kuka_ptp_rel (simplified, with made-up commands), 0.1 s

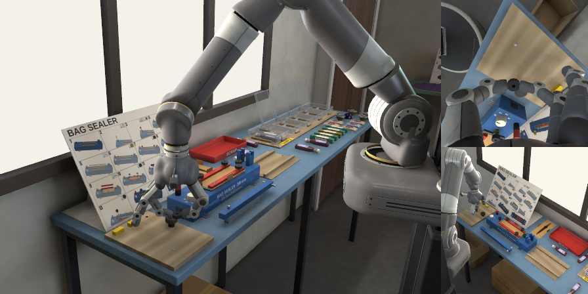R joints -14 37 2 107 -13 41 -9, 570 148 55, 1 1 -100, 96 27 1, 19, tips 0 -24 158, 30 101 173, 0 19 160, -30 100 174. Torso joints 770. Base. Camera 195 1032 595, 27 -90 -34, -96 -29 3

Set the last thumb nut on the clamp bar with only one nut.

PTP_REL {A1 0.13, A2 -0.03, A3 0.00, A4 0.01, A5 0.02, A6 0.04, A7 -0.16}
GRIP(4.3)
SET_thumb({thumb_x 0.0, thumb_y -0.9, thumb_z 0.8})
SET_index({index_x 0.0, index_y 4.0, index_z -2.4})
SET_ring({ring_x 0.0, ring_y 4.2, ring_z -1.8})
